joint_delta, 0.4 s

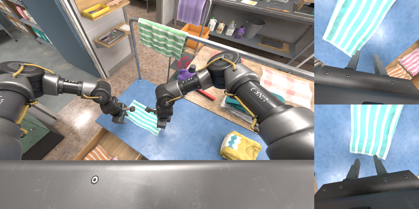R joints 78 0 -120 98 -60 -21 104, 410 -26 939, 8 3 -100, 99 -14 8, 40. L joints 76 32 -117 108 -51 -27 62, 441 199 939, 13 -10 -99, -98 13 -14, 40. Torso joints 944. Base. Head 0 58. Camera 119 0 1625, 53 0 -85, 0 -100 0

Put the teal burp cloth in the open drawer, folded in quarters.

R521527490463545575317500 L496451518503450533687500 T499 B500500500 E500500
